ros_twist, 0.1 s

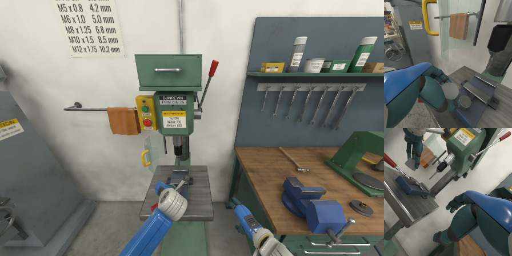R 466 -173 1052, 54 12 -83, 80 25 55, 67, tips 15 5 124, 21 87 126, 4 88 125. L 573 103 1080, 60 -26 -76, -39 -92 1, 42, tips 15 -17 124, 21 -73 125, 4 -76 125. Base. Head 0 26. Camera 145 0 1613, 90 0 -44, 0 -100 0

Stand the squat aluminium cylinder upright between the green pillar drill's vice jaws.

right_twist: {linear: {x: 0.011, y: 0.041, z: 0.022}, angular: {x: -0.10, y: 0.28, z: 0.42}}
right_gripper: {position: 0.049}
right_thumb: {thumb_x: 0.000, thumb_y: 0.000, thumb_z: 0.000}
right_index: {index_x: 0.000, index_y: 0.015, index_z: 0.000}
right_middle: {middle_x: 0.000, middle_y: 0.016, middle_z: 0.000}
left_twist: {linear: {x: 0.175, y: -0.104, z: -0.043}, angular: {x: 0.04, y: 0.07, z: 0.29}}
left_gripper: {position: 0.028}
left_thumb: {thumb_x: 0.000, thumb_y: 0.000, thumb_z: 0.000}
left_index: {index_x: 0.000, index_y: 0.000, index_z: 0.000}
left_middle: {middle_x: 0.000, middle_y: 0.000, middle_z: 0.000}
cmd_vel: {linear: {x: 0.000, y: 0.000}, angular: {z: 0.00}}
head: {pan: 0.00, tilt: 0.00}
